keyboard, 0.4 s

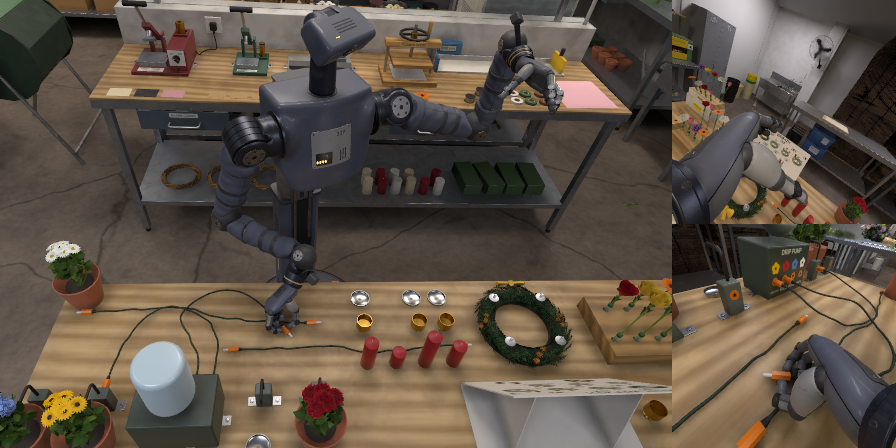R -74 1114 667, 22 87 -43, -89 0 -45, 6, tips 18 31 107, 18 59 108, 7 44 74, -10 40 66, -21 39 59. L 496 508 961, -46 40 -79, -80 20 56, 96, tips 15 12 123, 21 -106 124, 4 -106 125, -13 -107 122, -28 -104 102. Base. Camera 1114, 5 71 71, 100 -7 0

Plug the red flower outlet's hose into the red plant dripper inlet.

R> x6 thumb 4 24 -16 index 6 -22 -17 middle 0 0 -3 ring 0 0 -2 little 1 0 -3
